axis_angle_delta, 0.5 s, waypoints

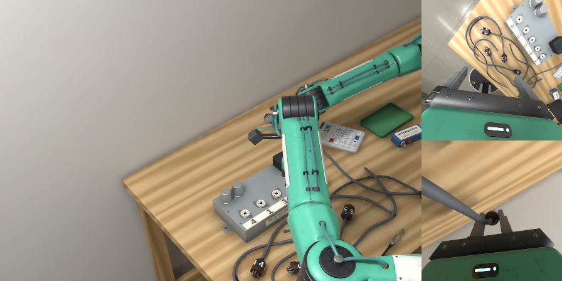R 745 -434 93, 64 -33 -69, 68 66 32, 31. L 578 16 294, 0 0 -100, 0 -100 0, 110. Camera 392 940 1262, 29 -70 -66, -95 -30 -10

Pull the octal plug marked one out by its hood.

right position: 0.5 -3.9 -5.0; rotation: -0.98 0.05 0.20 20.2; gripper: 0.0
left position: 0.0 0.0 0.0
